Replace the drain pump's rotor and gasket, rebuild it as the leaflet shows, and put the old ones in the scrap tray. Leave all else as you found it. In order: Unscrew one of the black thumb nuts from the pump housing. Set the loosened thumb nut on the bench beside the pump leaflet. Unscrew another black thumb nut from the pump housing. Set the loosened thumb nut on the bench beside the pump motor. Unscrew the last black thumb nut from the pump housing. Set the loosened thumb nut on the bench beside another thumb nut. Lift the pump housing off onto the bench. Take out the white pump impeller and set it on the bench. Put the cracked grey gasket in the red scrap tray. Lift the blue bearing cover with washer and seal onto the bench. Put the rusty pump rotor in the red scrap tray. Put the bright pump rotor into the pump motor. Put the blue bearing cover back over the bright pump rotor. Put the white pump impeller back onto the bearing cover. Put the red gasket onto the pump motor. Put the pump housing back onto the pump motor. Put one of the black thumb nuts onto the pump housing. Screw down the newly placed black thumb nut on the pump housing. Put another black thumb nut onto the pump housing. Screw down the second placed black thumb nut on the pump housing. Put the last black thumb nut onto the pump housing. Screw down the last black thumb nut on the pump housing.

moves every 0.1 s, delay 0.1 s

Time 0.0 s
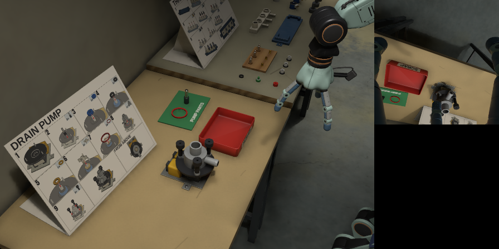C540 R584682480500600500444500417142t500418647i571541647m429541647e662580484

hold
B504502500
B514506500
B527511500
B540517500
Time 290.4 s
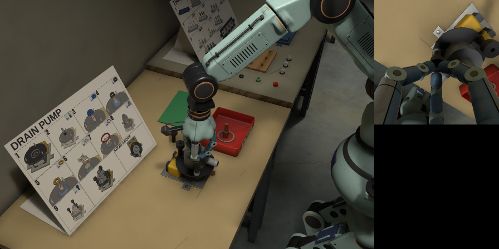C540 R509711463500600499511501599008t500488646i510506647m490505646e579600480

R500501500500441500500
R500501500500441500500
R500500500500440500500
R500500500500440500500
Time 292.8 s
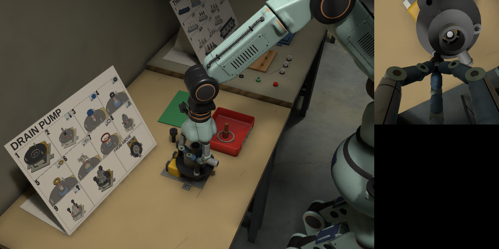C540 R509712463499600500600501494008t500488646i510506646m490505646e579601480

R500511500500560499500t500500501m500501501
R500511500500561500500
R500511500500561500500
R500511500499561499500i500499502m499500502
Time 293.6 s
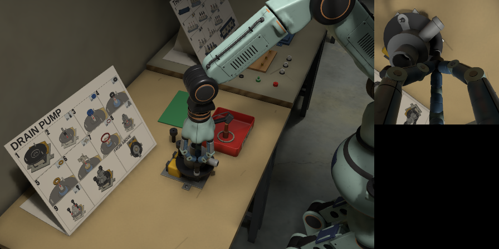C540 R509712463500600501475501403007t500488647i510505647m491505647e579601480

R500512500500561500500i501500501
R500512500500561499500m498502501
R500512500499561499500i501501501
R500512500500561500500
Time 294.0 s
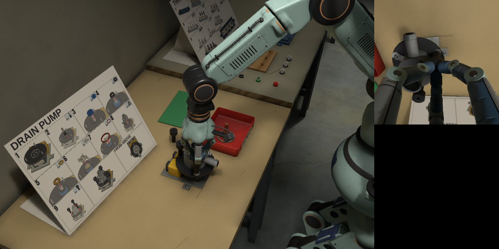C540 R509712463500600501409501459007t500488647i510505646m491505647e578601480

R500512500500561500500
R500512499500561500500
R500512500500561500500m498502501
R500512500500562500500
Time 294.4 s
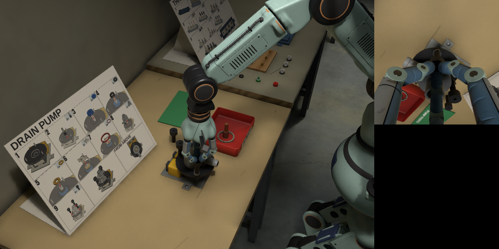C540 R509712463500600500411500545007t500488646i510506646m490505646e578601480

R500512500500561500500
R500512500500561499500i502500502
R500512500500562499500m498502502
R500512500500561500500
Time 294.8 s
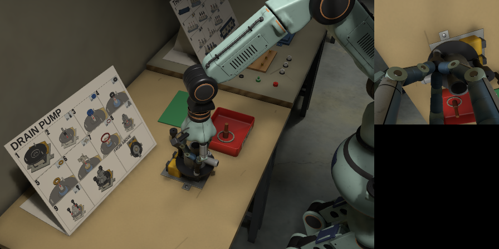C540 R509712463500600499491501600007t500489646i509506646m490506646e579601480

R500512500500562500500t500499501
R500512500500562499500i503500502
R500512500500562499500
R500509500500553499500i503501502
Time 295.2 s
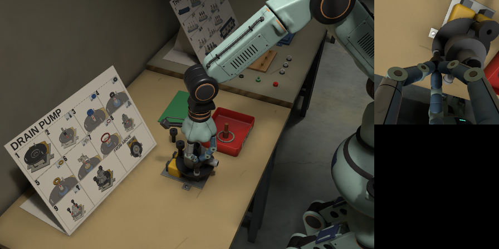C540 R509712463499600499564501577007t500489647i509506646m490506646e579601480

R500502500500531499500
R500497500500511499500m497503502
R500496500500503500500i503501501
Ri501500500m500500499
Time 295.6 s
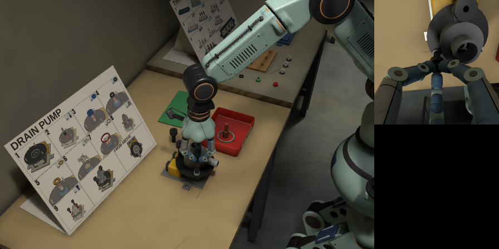C540 R509712463500600500588500547010t500488647i511506648m488507648e579601480

Ri499500499m502498499
hold
R500500500500493500500t500500499i498500499
R500500500500472500500
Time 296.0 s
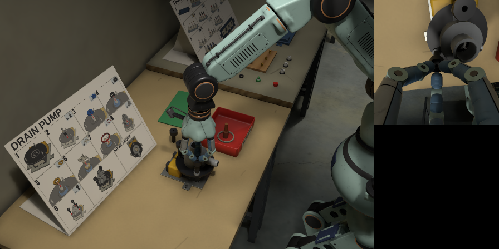C540 R509711463500600500588500548009t500488647i511506647m490506647e580600480

R500500500500454500500
R500501500500446500500
R500501500500445500500
R500501500500444500500
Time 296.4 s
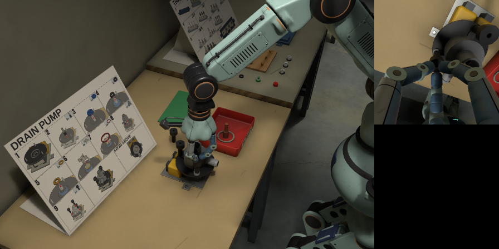C540 R509711463500600499539501592008t500488646i510506647m490506647e579600480

R500500500500444500500
R500500500500445499500
R500500500500445499500
R500501500500445500500
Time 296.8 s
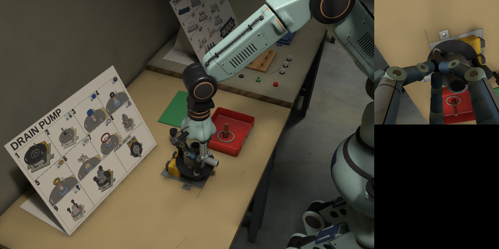C540 R509711463501600500458501591008t500488646i510506647m490506647e579601480

R500501500500444500500
R500500499500444500500
R500500499500444500500
R500501500500444500500
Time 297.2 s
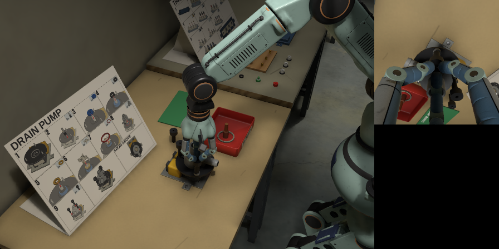C540 R509711463500600500402500520008t500488646i510506647m490506647e579601480

R500501500500445500500
R500500500500445500500
R500500500500445500500
R500500500501445500500
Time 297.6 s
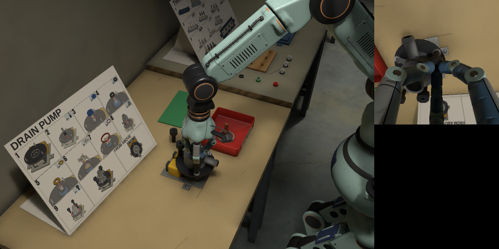C540 R509711463500600500414500450008t500488646i510506647m490506647e579601480

R500501500501445500500
R500500500500444499500
R500500500500445499500
R500500500500445500500
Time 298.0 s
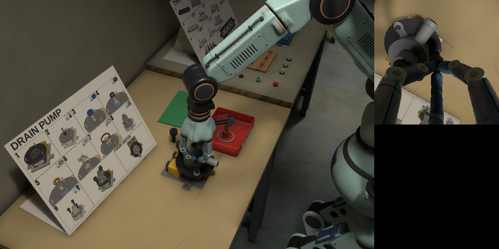C540 R509711463500600500479500402008t500488646i510506647m490506647e579601480

R500501500500445500500
R500500500500444500500
R500500500500444500500
R501500500500445500500
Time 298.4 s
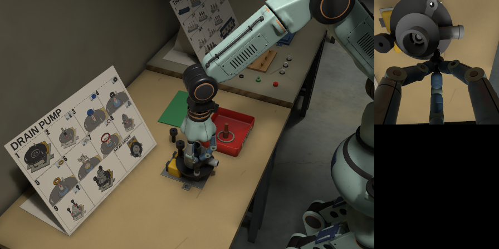C540 R509712463500600500558500419008t500488646i510506647m490506647e579601480

R500502500500452500500
R500509500500473500500
R500513500500499500500
R500512500500527500500
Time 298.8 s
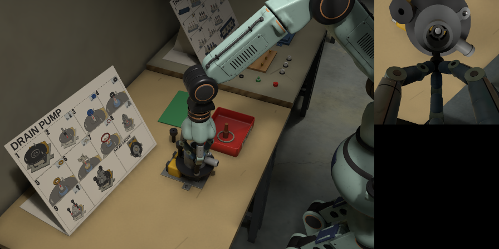C540 R509712462499600500592500460008t500488646i510506646m490505646e579601480

R500512500500548500500t500501500
R500511500500556500500
R500511500500557499500m499501501
R500512500500558499500i500500501
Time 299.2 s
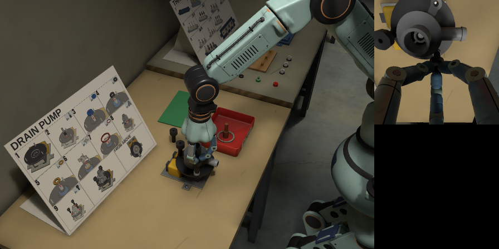C540 R509712463499600500547501412008t500488646i510506646m490505646e579601480

R500512500500558499500
R500511500500558499500m499501501
R501511500500558499500
R501511500500558500500
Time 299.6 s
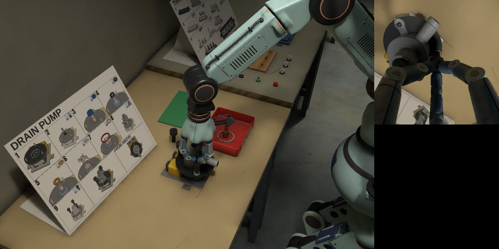C540 R508712463500600501464500407008t500488646i510506646m490505646e579601480

R501511500500557500500t500502500m499502501
R501511500500558499500t500503500i500501502
R500511500500558499500m499502502
R500511500500557499500
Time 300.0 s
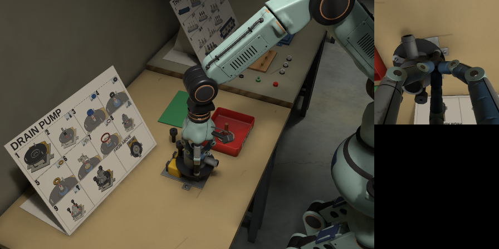C540 R509713463500600500406500465008t500487647i510505646m490505646e578601480

R500511500500558499500i501501502
R500511500500558500500t500503499
R501512500500558500500
R500512499499558499500i502502502
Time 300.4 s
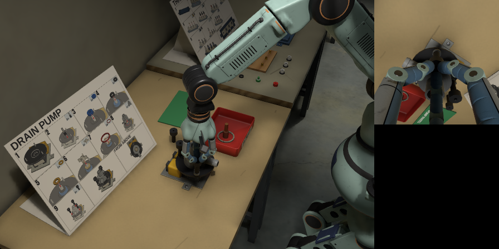C540 R509713463500600500411500546007t500488648i509505646m490505646e578602480

R500509499499551499500t500503498m498502502
R500502499500530499500
R500497500t500503498
R500496500i502503502
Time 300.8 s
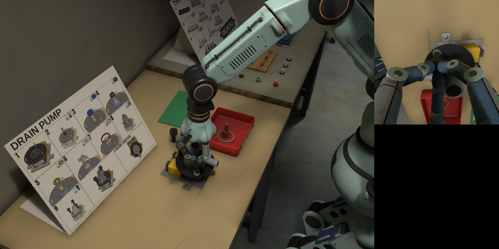C540 R509712462501600500451501587007t500490646i510505647m490508647e579601480

Rt500499500i500501500m499499500
Rt500498501i499499499m501499499
Rm501499499
Rt500491501i506503499m494503499
Rt500485500i512507499m488506499
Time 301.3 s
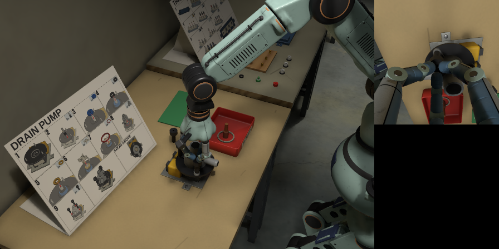C540 R509711463501600500451501587008t500489646i510506647m489507647e579601480

hold
hold
hold
hold
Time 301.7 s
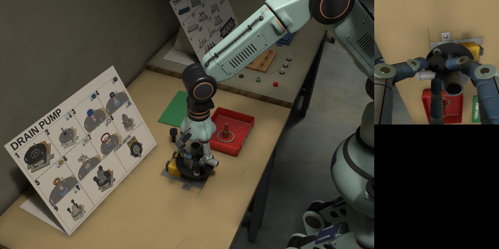C540 R509711463501600500451501587034t500475646i521512646m479512646e579601480

R500502500
R500507500
R500511500
R500511500500500501500
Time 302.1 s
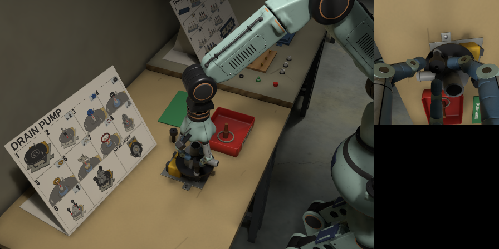C540 R509713463501600500451501587036t500474646i522513646m477513646e578601480

R500509500
R500505500
hold
hold
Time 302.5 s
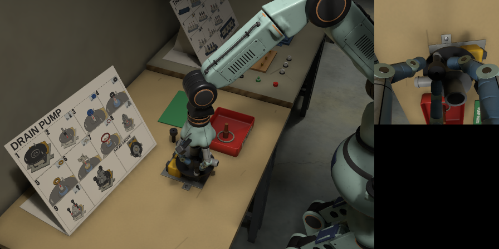C540 R509716463500600500451500587036t500474646i522513646m477513646e577603480

Rt500505500i496498500m504498500
hold
Ri496498500
Rt500505500i496497500m504498500
Ri496497500m504498500
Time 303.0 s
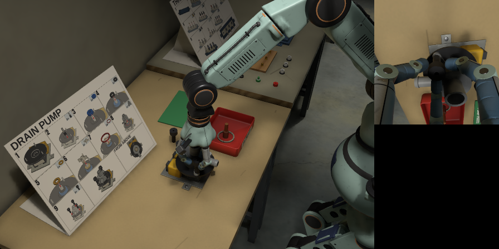C540 R509716463500600500452500587028t500479646i519511646m481511646e577603480

Rt500505500i496497500m504498500
Rt500501499i498499499m502499499
R500501500t500507496i491495495m509495495
Rt500513494i484491491m516491491
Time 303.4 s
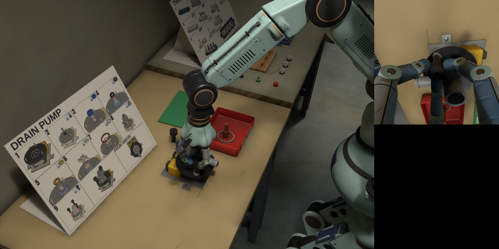C540 R509716463500600500452500587024t500481647i517510647m482510647e577603480

Rt500515493i482489489m519489489
Rm518490490
hold
R500500500501502500500
R500500500501509500500
R500500500500516500500
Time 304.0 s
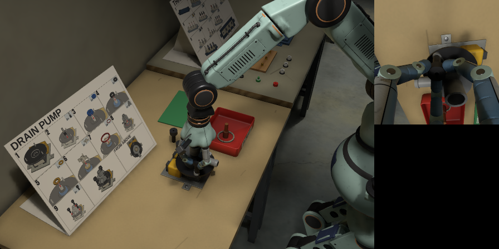C540 R509717463500600500453500588021t500482646i516509646m483509646e577603480

R500500500500518500500
R500500500500519500500
R500500500500519500500i481492490m515488490
R500500500500517500500
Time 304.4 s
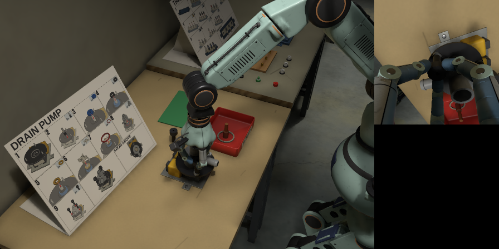C540 R509717463500600500476500597021t500482646i517507646m485511646e577603480

R500500500500512500500i480493490m514487491
R500500500500508500500
R500500500500507500500
R500500500500507500500i479494489m514486490
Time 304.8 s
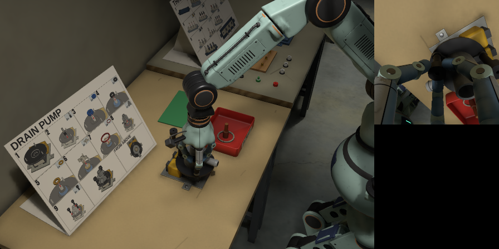C540 R509717463500600500495500600021t500482646i517507646m485511646e577603480

R500500500500506500500
R500500500500506500500
R500500500500506500500i479494489m513485490
R500500500500507500500
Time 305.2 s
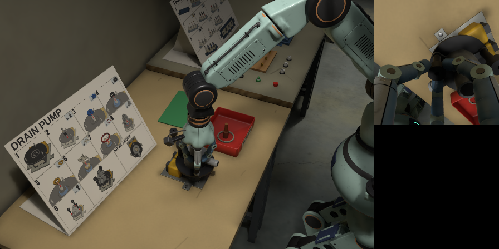C540 R509717463500600500505500600021t500482646i517508646m485510646e577603480

R500500500500507500500
R500500500500506500500
R500500500500498500500i479495490m513485491
hold
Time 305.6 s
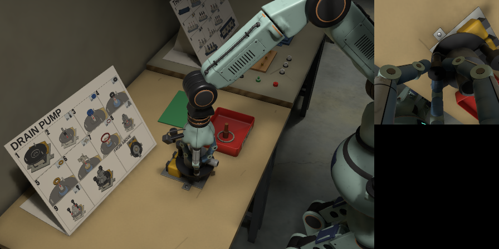C540 R509717463500600500513500599021t500482646i517508646m485510646e577603480

hold
R500500500500500500500
hold
Rt500507497i489497496m507492496
Rt500501500i500499500m501500500
Rt500498500i502501500m498501500
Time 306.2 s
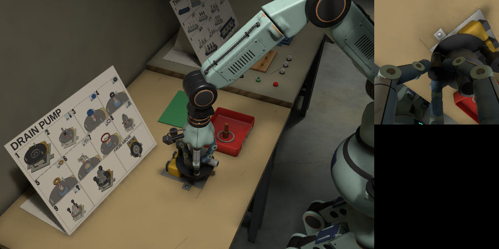C540 R509717463500600500509500600021t500482646i517509646m484510646e577603480

Rt500496500i503502500m496502500
Rt500494500i504504500m495502500
Rt500494500i504504500m495502500
hold
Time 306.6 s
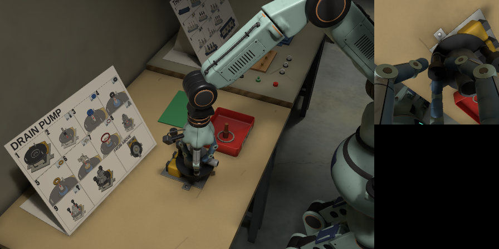C540 R509717463500600500510500600031t500477646i520511646m480512646e577603480

Ri501501500
R500496500
R500488500
R500482501500499500500
